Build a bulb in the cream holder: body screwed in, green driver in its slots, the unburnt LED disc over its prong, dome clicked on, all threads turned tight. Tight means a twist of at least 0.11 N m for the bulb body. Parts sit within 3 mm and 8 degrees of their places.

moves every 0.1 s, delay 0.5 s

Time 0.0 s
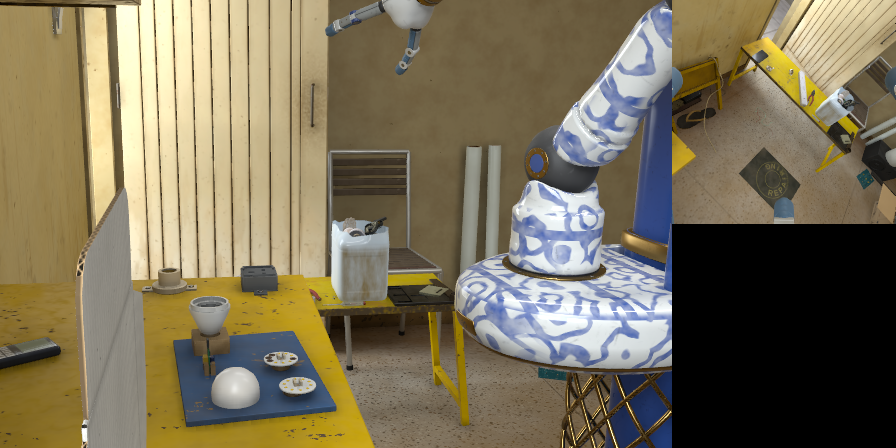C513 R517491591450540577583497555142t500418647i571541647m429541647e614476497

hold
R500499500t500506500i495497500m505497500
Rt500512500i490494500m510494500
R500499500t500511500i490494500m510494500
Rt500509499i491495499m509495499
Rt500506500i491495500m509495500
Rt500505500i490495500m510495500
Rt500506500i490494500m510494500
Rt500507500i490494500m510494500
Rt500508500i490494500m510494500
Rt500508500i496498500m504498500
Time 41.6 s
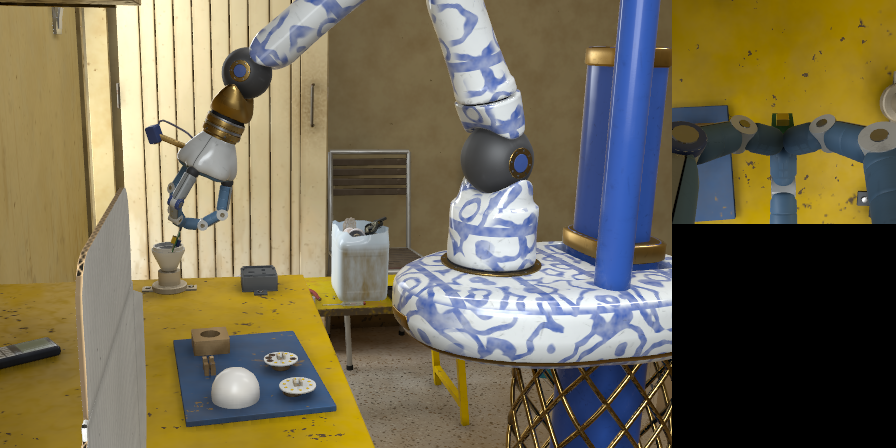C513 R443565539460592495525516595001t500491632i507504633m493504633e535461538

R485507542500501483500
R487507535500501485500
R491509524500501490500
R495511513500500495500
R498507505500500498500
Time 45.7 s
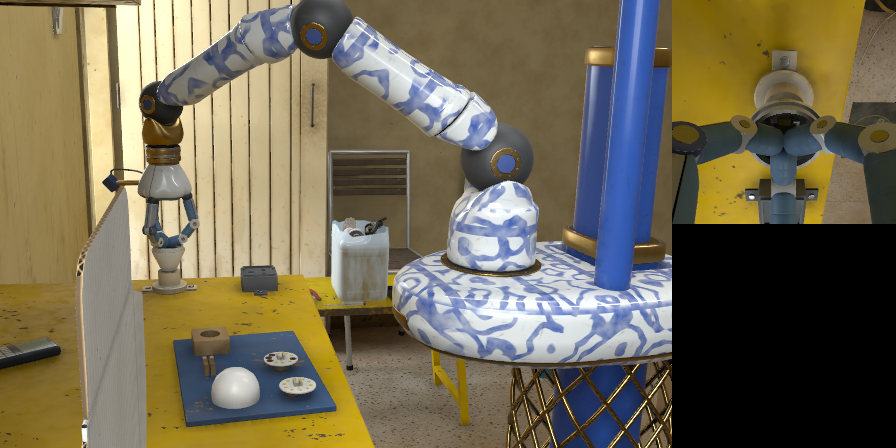C513 R428584581500600501532500595001t500491632i507504633m493504633e496490550

R500499500t500499500i501501500m499500500
R500498500t500498500i502501500m498501500
R500493500t500496500i504502500m496502500
R500488500t500491500i508504500m492505500
R500486500i508504500m492505500
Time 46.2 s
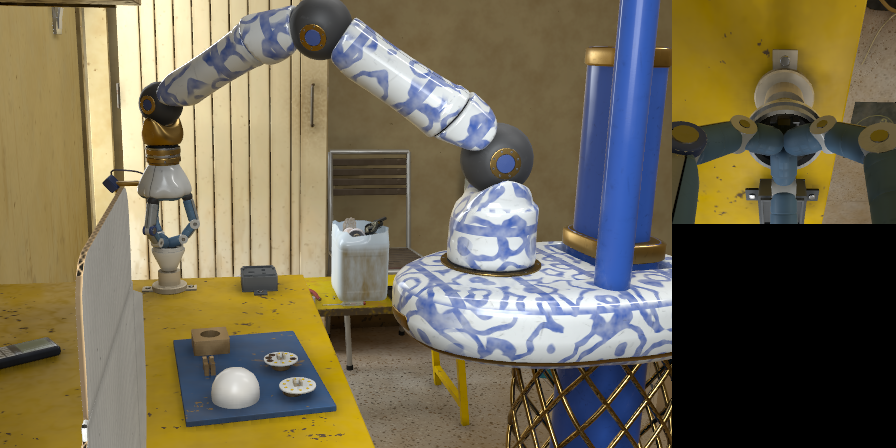C513 R428584581500600500532500595001t500491633i507504633m493504633e496490551

R500487500
hold
R500498500
hold
hold
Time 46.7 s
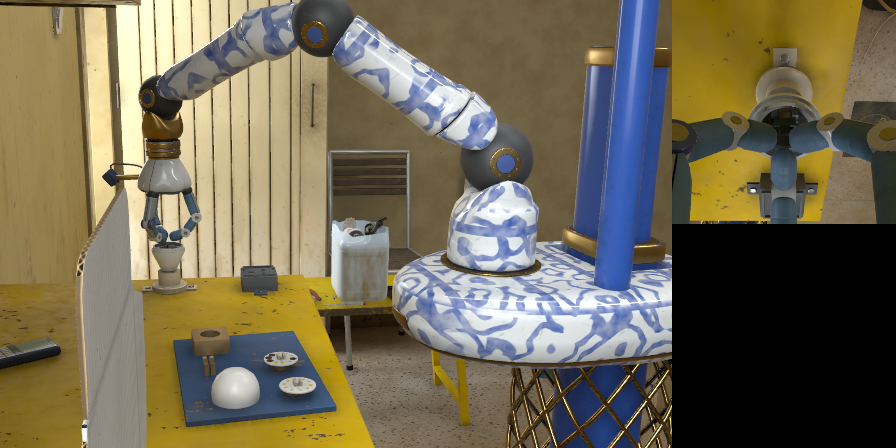C513 R428581581500600500532500595014t500484632i512507633m488507633e497489551

R503494496500497501500
R507489489500492504500
R513489477501484508500
R519492468502477512500
R524493460503472514500
R526492458504470514500
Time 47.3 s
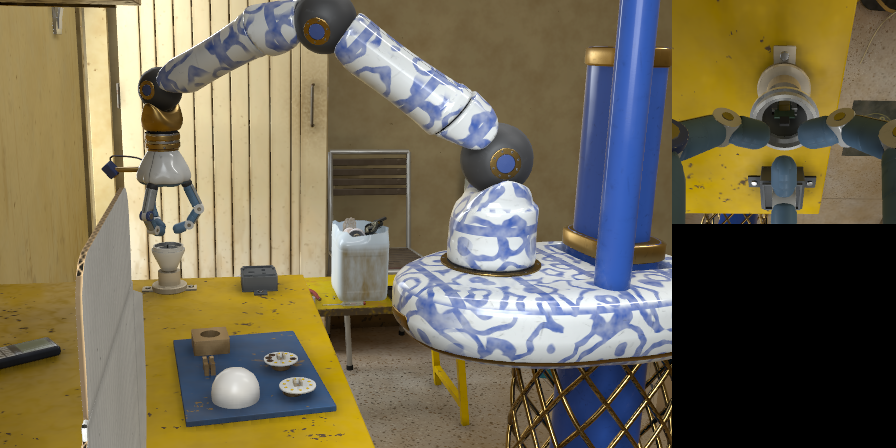C513 R428578581500600500532500595022t500481632i517510633m483510633e498488551

R525493458506469513500
R523495459508469512500
R522496462509469510500
R520496465510468508500
R518497469510468505500
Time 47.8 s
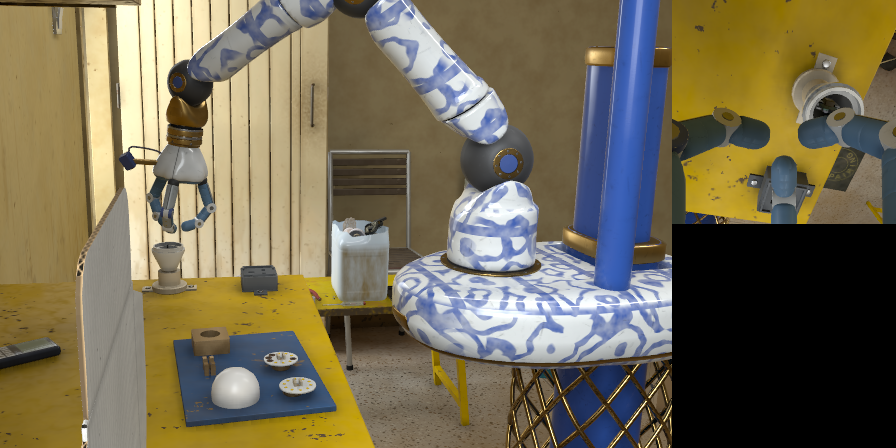C513 R435574568483599500500500600022t500481632i517510633m483510633e513473546

R516498472510468503500
R515499474511467501500
R514500475511467500500
R513500476511468500500
R513499476510468501500
